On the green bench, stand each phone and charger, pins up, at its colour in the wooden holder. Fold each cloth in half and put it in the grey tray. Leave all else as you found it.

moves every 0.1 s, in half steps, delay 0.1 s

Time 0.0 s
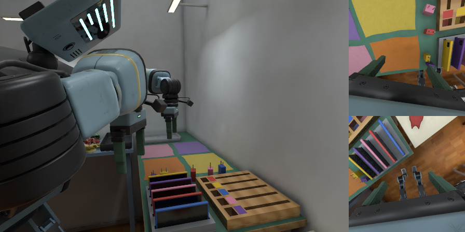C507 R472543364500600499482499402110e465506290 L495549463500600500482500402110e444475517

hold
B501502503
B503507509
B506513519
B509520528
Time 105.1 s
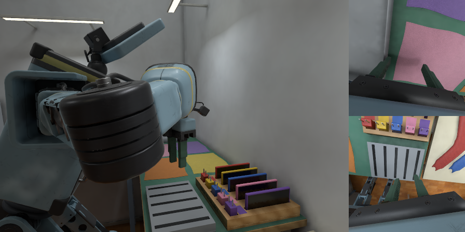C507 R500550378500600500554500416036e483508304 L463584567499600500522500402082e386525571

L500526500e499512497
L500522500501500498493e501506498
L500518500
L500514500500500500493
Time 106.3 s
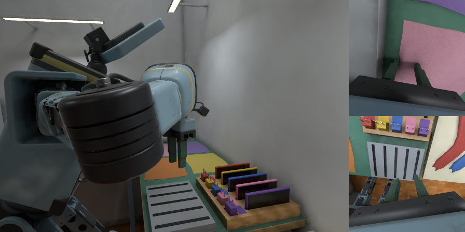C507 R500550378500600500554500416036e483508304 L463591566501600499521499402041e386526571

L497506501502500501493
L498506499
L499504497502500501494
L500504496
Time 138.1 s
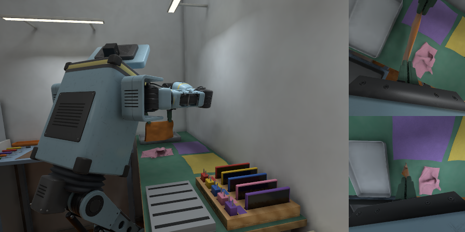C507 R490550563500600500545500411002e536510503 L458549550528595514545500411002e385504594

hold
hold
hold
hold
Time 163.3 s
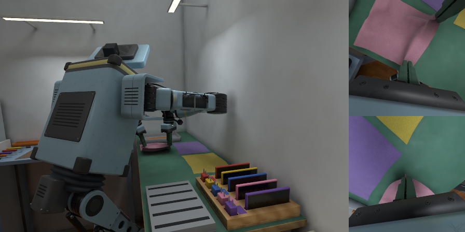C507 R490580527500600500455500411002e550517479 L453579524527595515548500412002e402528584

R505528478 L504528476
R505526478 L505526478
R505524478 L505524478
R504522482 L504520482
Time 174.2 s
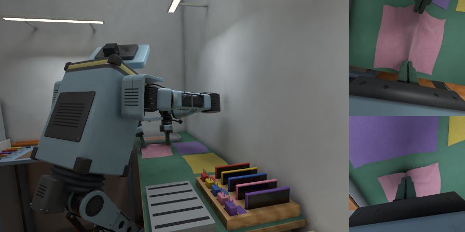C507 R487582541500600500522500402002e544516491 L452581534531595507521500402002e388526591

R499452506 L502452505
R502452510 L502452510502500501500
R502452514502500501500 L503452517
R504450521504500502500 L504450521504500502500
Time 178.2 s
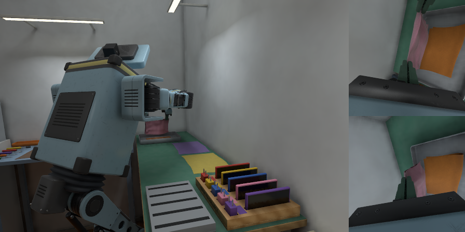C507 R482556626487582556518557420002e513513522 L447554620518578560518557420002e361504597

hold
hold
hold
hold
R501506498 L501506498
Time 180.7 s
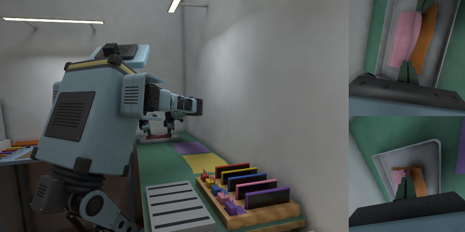C507 R487582606490588546519547414002e526523512 L452581599520584551519547414002e370519596

R504518480496500498500 L504516480495500498500
R504514486496500498500 L505514485
R502508490 L502510490498500499500
hold
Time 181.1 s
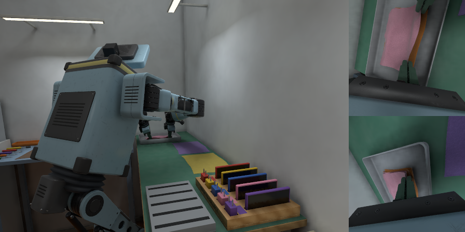C507 R488586601491590543520544413002e527524510 L453585595521585548520544413002e371522595

hold
hold
R500500500500500500516 L500500500500500500516
hold
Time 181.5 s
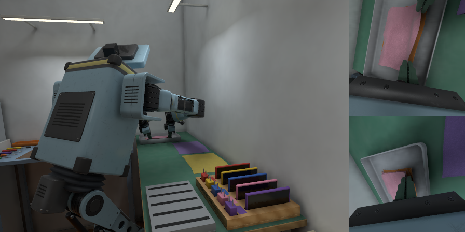C507 R488587601491590543520544412002e528525509 L453586594521585548520544412002e371523595

hold
hold
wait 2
R501492498 L502492496
R501482492 L503482493
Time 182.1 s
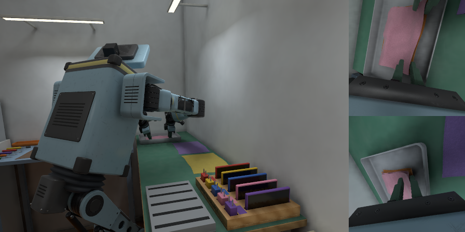C507 R488587601491590543520544412018e528525509 L453586594521585548520544412018e371523595

R503472488 L503472488
R505468485498500499500 L505468485
R505464483495500498500 L506464481496500498500e507478503
R509462480491500496503 L509462480493502497503
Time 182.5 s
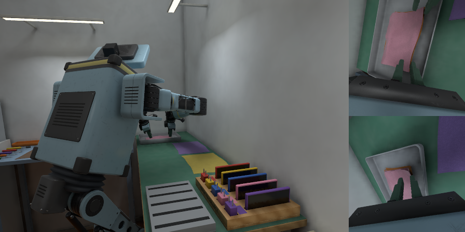C507 R489581598491590543520544412018e530522508 L454580591521585547520544412018e372521595

R517456472487502494500 L517456472485502494500
R526456466482502492507 L524454465482502492506
R542468455481502489500 L542468455481502489500
R558484449481502487503 L559484450482502486504
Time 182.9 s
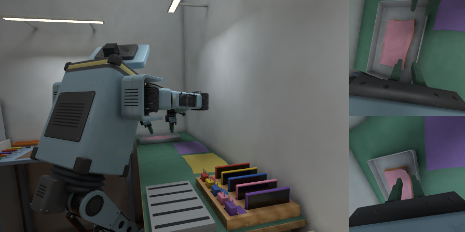C507 R492572592495594535520535409025e533515507 L457571586526588539520535408025e373517596

R573500445484502486500 L572500446485502485500e548514491
R580510443484502486504 L577508444485502485503e557518486
R580514443486502487500 L576514446487502485500e558524482
R579512445486502487503 L579514445487502485503e558530478
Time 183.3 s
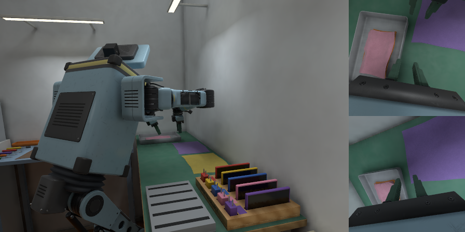C507 R508572579506597522522520404032e539511500 L473571573536589527522520404032e383519594

R579512445486502487500 L577512444487502485500e557528475
R576514446485500489503 L574510447487502485503e553524475
R570514450487500490500 L567512453488502488500e546524475
R561510457489502491500 L560510459490502489500e539520476
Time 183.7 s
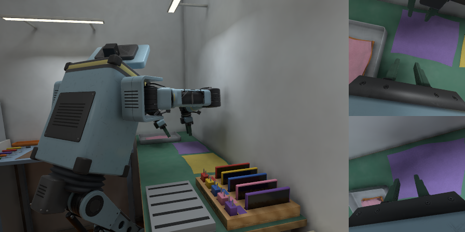C507 R525575567514598512522508403038e545510491 L489573562545587518522508403038e395525588

R548506466491502491500 L548508466491500490500
R538506473492500492500 L535506474494500493500
R528504482495500496500 L526504481496500494500
R518502488497500497503 L518502488497502497503
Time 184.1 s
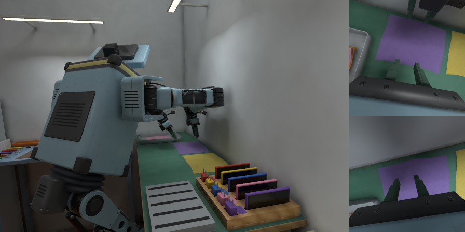C507 R535576560520598506522501402038e547510486 L499575555550585513522501402038e402529584

R510502493 L510502493
hold
hold
hold
hold
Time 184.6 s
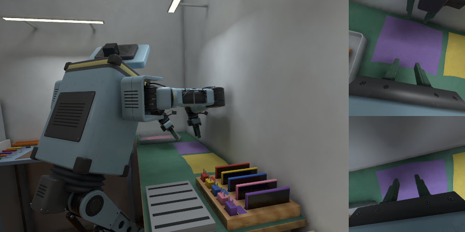C507 R536576559521598505522500402041e548509484 L501575554551585511521500402041e404530582

hold
R503508499 L502508501
R505518498 L506516501
R510530498 L512528499
R514538498 L514536498
R517542497 L514540498
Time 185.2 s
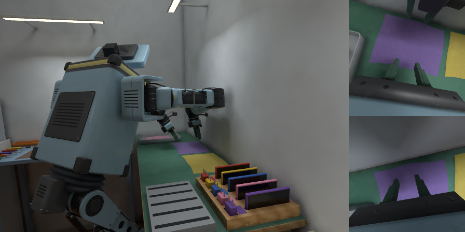C507 R537580559521598505522500402041e548511484 L502579554551585511521500402041e404532581

R516540498 L513538499
R510532498 L511530500
R507522499 L507522499
R504516500 L503516499
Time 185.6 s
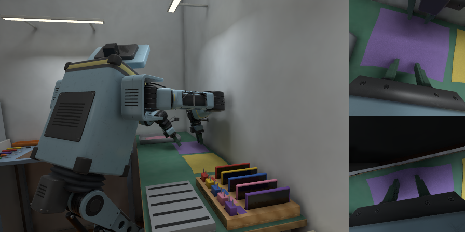C507 R540588558521598504522500402041e548515484 L505586553551585511521500402041e406536579

R500514500 L501514498e501502498
R499512502 L500512500
R500510500 L499510502
L499508502
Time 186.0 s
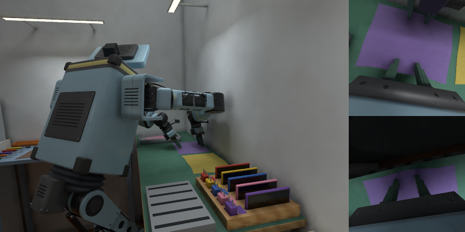C507 R541591558521598505522500402041e547516484 L505590553552585511521500402041e407537578

R500504500500500500497 L500504500500500500497
R500504500500500500496
hold
R500504500499500502503
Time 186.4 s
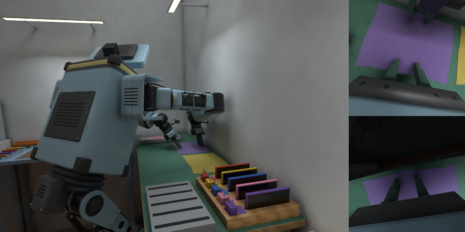C507 R541591558521598505522500402037e547517484 L505590553552585511521500402038e406537578

hold
hold
hold
R500504500500500500493 L499504502500500500496
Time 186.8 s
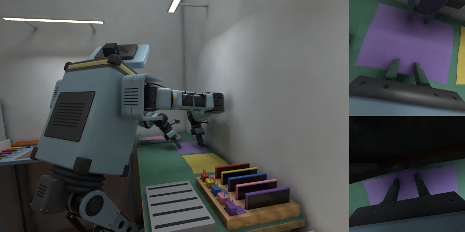C507 R541591558520598504522500402040e547517484 L505590553552585511521500402038e406537578

hold
hold
hold
R500504500500500500495 L500504500499498502494
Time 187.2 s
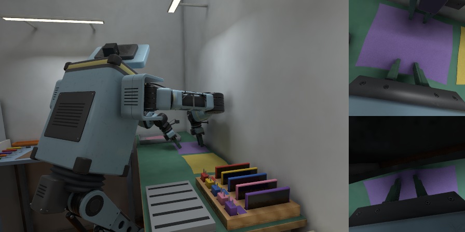C507 R541591558520598504522500402033e547517484 L505590553552584511521500402035e406537578

hold
L500504500500500500500
hold
R500504500500500500495 L500504500500500500495
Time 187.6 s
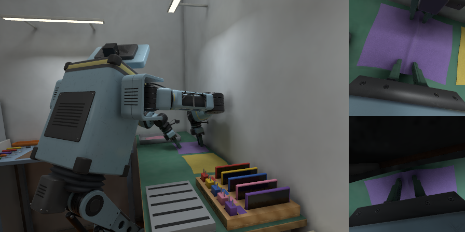C507 R541591558521598504522500402029e547517484 L505590553552585512522500402029e406537578

hold
hold
L500504500499500502500
R500504500500500500494 L500504500499500502495
hold
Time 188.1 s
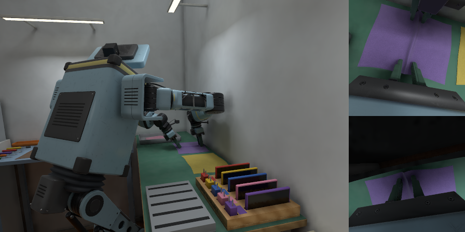C507 R541591558521598504522500402024e547517484 L505590553552584512522500402024e406537578

hold
hold
R500504500500500500495 L499504502500500500494
hold
hold
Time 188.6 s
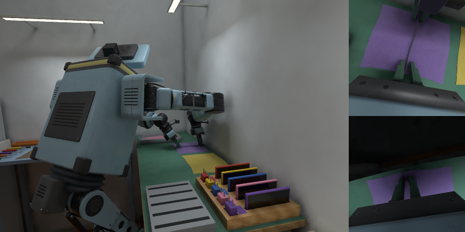C507 R541591558521598505522500402014e547517484 L505590553552584512521500402014e406537578

hold
R500504500499500502496 L500504500499500502496
hold
hold
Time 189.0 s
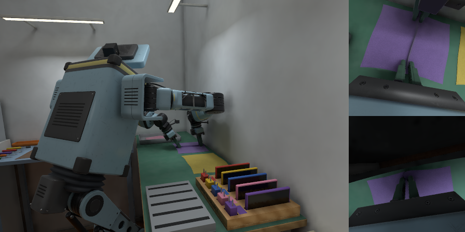C507 R541591558520598504522500402010e547517484 L505590553552585511521500402010e406537578

hold
R500504500500500500497 L500504500500500500497
hold
L500504500499500502504
hold
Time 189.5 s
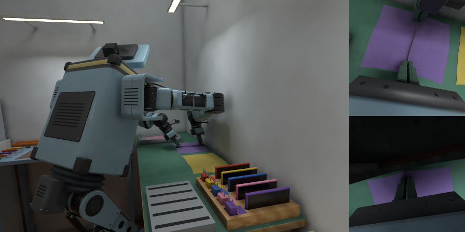C507 R541591558520598504522500402004e547517484 L505590553552584512521500402004e406537578

R500504500500500500497 L500504500500500500497
hold
hold
hold
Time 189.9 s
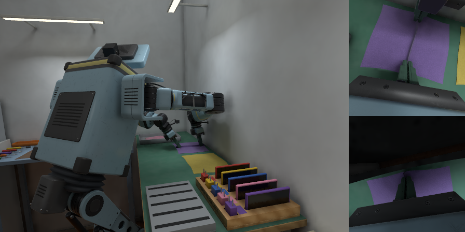C507 R541591558520598504522500402002e547517484 L505590553552584512521500402002e406537578

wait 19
R500498500 L499498502
R498490499 L499490502
R497480501 L500480500
R499472502e503480499 L498472499
R500464500 L498466499
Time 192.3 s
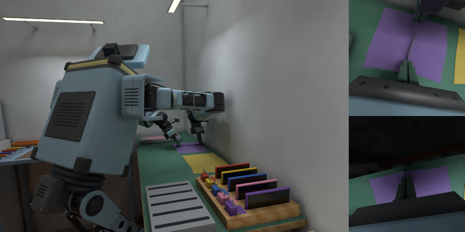C507 R541589558520598504522500402002e548516484 L505587553552585511521500402002e406536578

R498458499 L498460499
R496456498 L498454499e502472510
R496452500 L496452500e502468510
R493450501 L492452503
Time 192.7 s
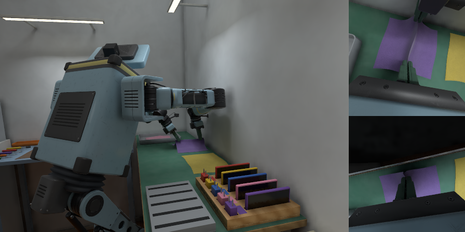C507 R540579558520598505522500402002e548511483 L504578553552584512521500402002e406532580

R488452501 L489450504
R483454503502500501500 L483452503501498503500
R478450506 L478450506
R470450509503500503500 L471452507503500503500
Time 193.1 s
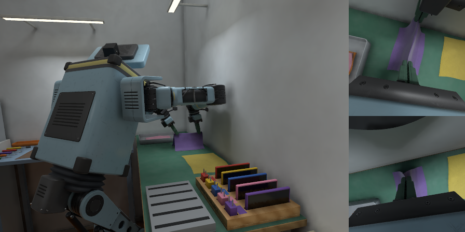C507 R537569559520598506522501402002e549506483 L501568554551585512522501402002e405526582

R463452510503500503500 L465450511505500504500
R460452511503500503500 L462452512505500504500e478462521
R459452513503500503500 L459452513503500503500
R457456518505500504500 L457456518503500503500
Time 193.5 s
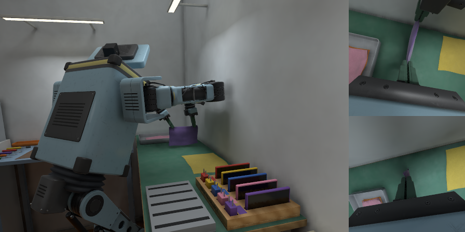C507 R530558561518598508522504402002e548502485 L494557556549586515522504403002e401520586

R455460524505500504500 L456460524505500504500
R453468532507500505500 L453470532507500505500
R451474542509500504500e478482534 L452476540510500507500
R450484550511500505500 L450484548510500507500
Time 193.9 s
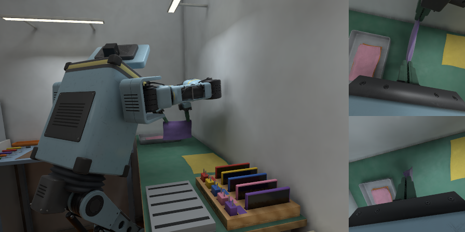C507 R520550567515598512522509403002e545499490 L484549562547586518522509403002e394514591

R446490557512500507500 L450492554513500506500
R447498560512500507500 L448498558513498506500
R448498562513498506500 L447498560512498507500
R449498561513498506500 L449498561512500507500
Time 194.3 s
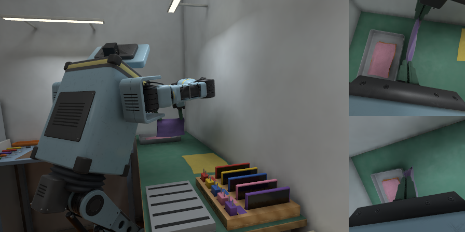C507 R510548578511598519521516404002e539498499 L474547572544586525522517404002e383511594

R448498562513500506500 L449498561513500506500e445486511
R448498562513500506500 L451500561513498506500
R451500561513500506500 L452500560510498507500
R456498559513498506500 L457500558510500507500
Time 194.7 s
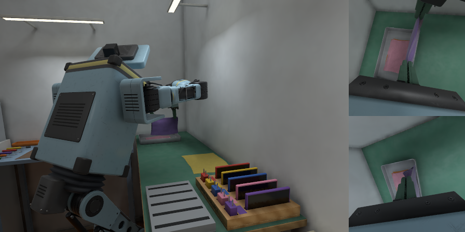C507 R499548591507596527521525406002e532500508 L464547585540586533521526406002e371509597

R462504557513498506500 L462504556513500506500
R469506554513500506500 L468506553513498506500
R475506552515500505500 L473506551514498504500
R477508551516500503500 L477508553515500505500
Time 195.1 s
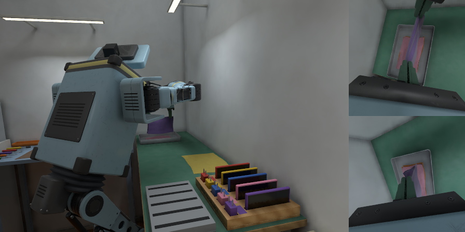C507 R490549605502593537520536409002e524502515 L455548598536584541520536409002e362509597

R479510552518500504500 L481510553518500504500e477496498
R484512552518500504500 L484512552518500504500
R488512552518500504500 L487512549516500503500
R491514546514500504500 L489514545514500504500
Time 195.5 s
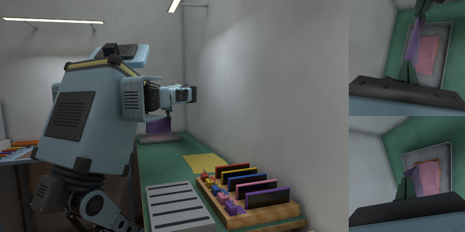C507 R486551616500588548519547414002e519505519 L451550610534579551519548414002e357508597

R491508540512500503500 L491510540514500504500
R493506532512500503500 L493506532512500503500
R494506524510500502500 L493506525508500501500
R496504518508500501500 L496504518506500501500
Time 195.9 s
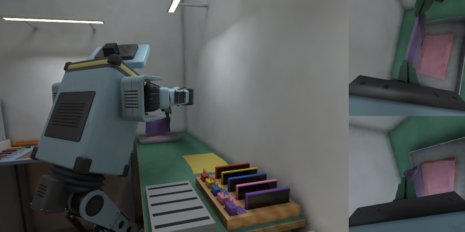C507 R485553624498583556518555418002e514508522 L449552618532575558518555419002e356510596

R496502514 L496504514
R499502506 L499502508502500501500
hold
hold
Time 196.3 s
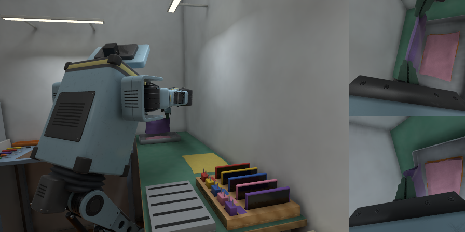C507 R484554626498582558518557420002e513509523 L449553620532574560518557420002e355510596

hold
hold
hold
hold
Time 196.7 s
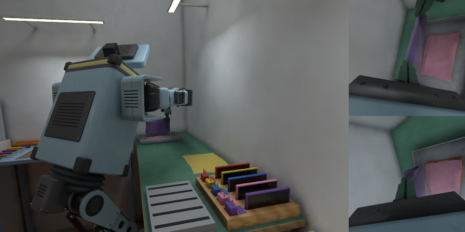C507 R484554626498582558518557420002e513509523 L449553620532574560518557420002e355510596

hold
hold
hold
hold
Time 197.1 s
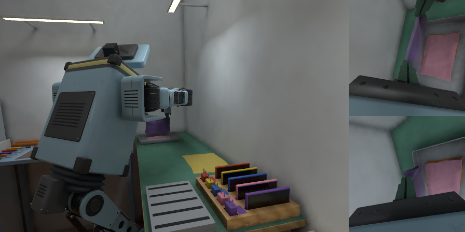C507 R484554626498582558518557420002e513509523 L449553620532574560518557420002e355510596

hold
hold
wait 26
R498506499 L499506497
R499514497 L497514497
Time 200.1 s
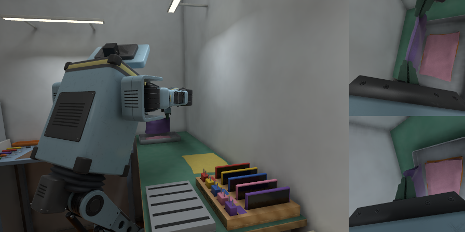C507 R484554626498582558518557420002e513509523 L449553620532574560518557420002e355510596

R497522497 L497522497
R498524495 L498524495
R499526493 L500526491
R500528489 L501528487
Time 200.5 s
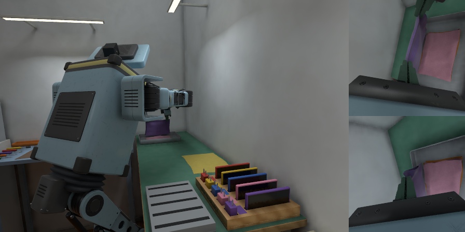C507 R483558626498582558518557420002e513511522 L448557619532574560518557420002e354513596

R501530483 L501530483498500499500
R503532477497500501500 L503532477e506510501
R507532475496500500500 L505532474496500498500
R508534473494500499500 L506532472496500500500
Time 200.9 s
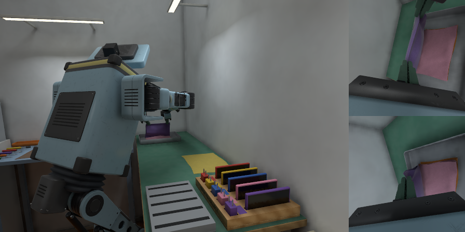C507 R484564622498582557518557420002e516515521 L448563616532574559518556419002e355516596

R506532472 L506532472496500500500
R506532472496500498500 L508532473496500498500
R507530475496500498500e516502488 L507530475496500498500
R507526475494500499500e513502490 L505528474496500500500
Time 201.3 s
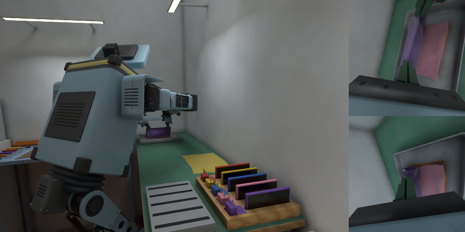C507 R485571616499584555518554418002e520517518 L450570610532576557518554418002e357519596

R504524476494500499500e511506490 L505524474494500499500
R505524474495500498500 L505524474495500498500
R507524475495500498500 L507524475495500498500
R505524474494500499500 L507524475494500499500
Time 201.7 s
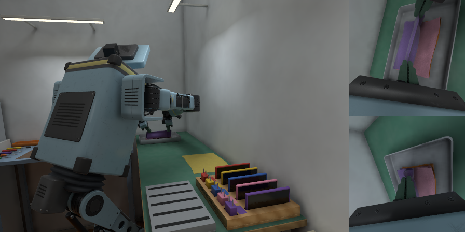C507 R486577611500586551519550416002e522518516 L451575604533578554519550416002e359523595

R507524475494500499500 L505522474494500499500
R508522473494500499500 L505522474494500499500
R506520476494500499500 L507520475
R504518480496500498500 L505518478496500498500
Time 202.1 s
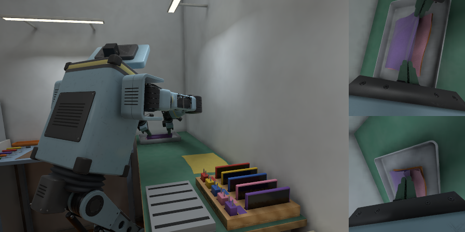C507 R488582605500588547519546414002e525520513 L452580599534580550519546413002e361526595

R503514484496500498500 L502514486496500498500
R502508490 L502510490
R500504496
hold
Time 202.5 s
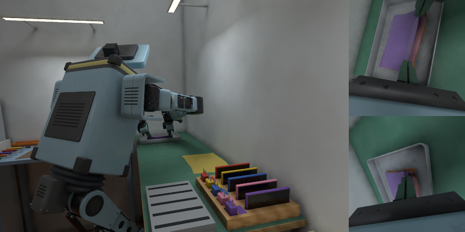C507 R488584602501589545519544412002e526521512 L453583595534581548520544413002e362529594

R500500500
hold
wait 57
R500500500500500500516 L498500499498500499516
hold
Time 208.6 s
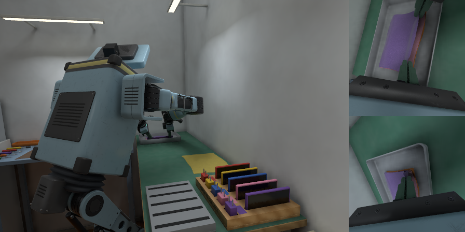C507 R489585602501589545519544412002e526521512 L453584595534581548520544413002e363529594

L500500500500500500500
hold
hold
hold
